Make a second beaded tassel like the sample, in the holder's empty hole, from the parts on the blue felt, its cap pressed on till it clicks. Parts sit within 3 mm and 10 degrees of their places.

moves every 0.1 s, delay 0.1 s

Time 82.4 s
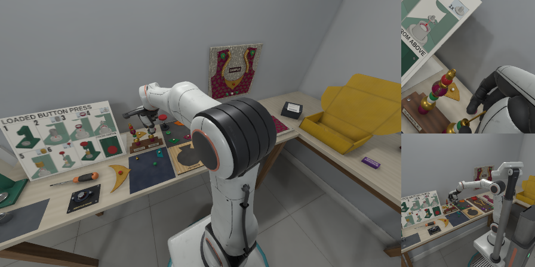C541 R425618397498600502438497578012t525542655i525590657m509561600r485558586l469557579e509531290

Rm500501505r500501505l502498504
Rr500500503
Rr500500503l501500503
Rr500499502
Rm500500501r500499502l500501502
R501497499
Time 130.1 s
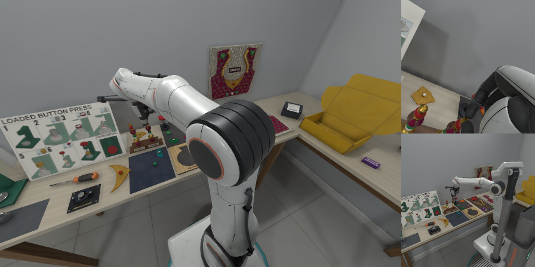C541 R426603397499600504485496599000t524551655i526579657m509564588r486562579l469559572e508531288

R501500500t500497500i500503500
Rt500497500i499503500
Rt500495500i499507500m500499503r500499502l500499502
Rt500495500i499508500m500498509l501496504
Ri499506500m500497510r500497508l500499506
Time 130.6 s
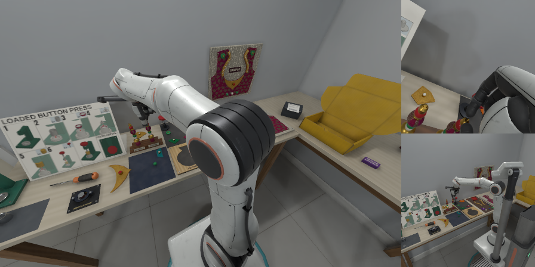C541 R426603397499600503485496599008t524546655i525586657m509563592r486561581l468558574e507531288

Rm499498510r500498505l502497505
Rm499500508r500498509l501499507
Rr500499507l501499506
R501497499t501499500i500501500r500499506
R501487499t500495500i499505500m500500502l501500503
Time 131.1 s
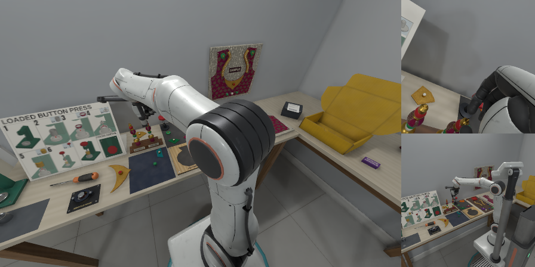C541 R426603397499600503485496599011t524544655i525590657m509562604r486557592l469556583e508531288

R502475498t500498500i500502500m500500502r500500502
R505469494t499493500i499506499
R508469488t499491501i499508499
R512470480
R516472474t500495500
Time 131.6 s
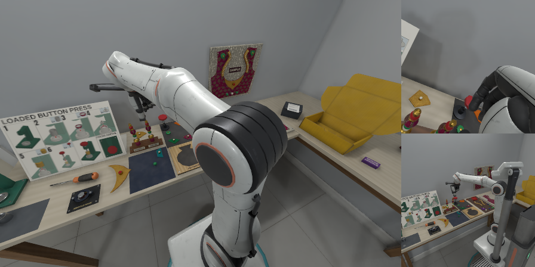C541 R429588392499600504485496599026t523533656i523600656m509562606r486557594l470555585e512530283

R515478476t500499499
R511485483
R506493491
hold
R501500500
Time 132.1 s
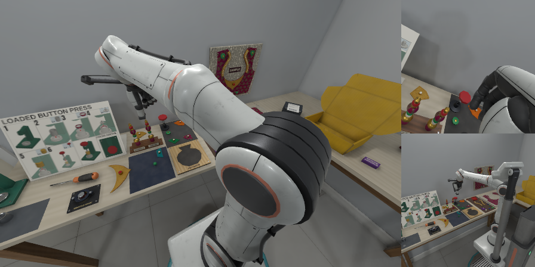C541 R434581384499600504485496599028t523532655i523601656m509562606r486557594l470555585e517530277

hold
hold
hold
hold
hold
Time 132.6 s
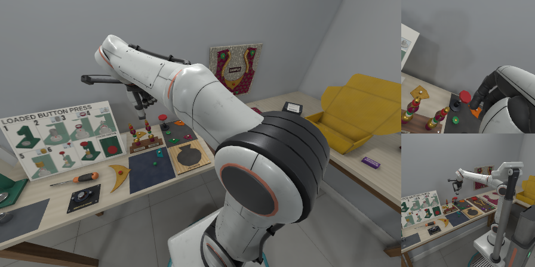C541 R434581385499600504485496599028t523532655i523601656m509562606r486557594l470555585e517530277

hold
hold
hold
hold
hold
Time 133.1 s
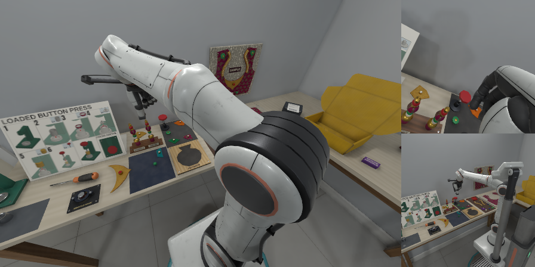C541 R434581385499600504485496599028t523532655i523601656m509562606r486557594l470555585e517530277

done
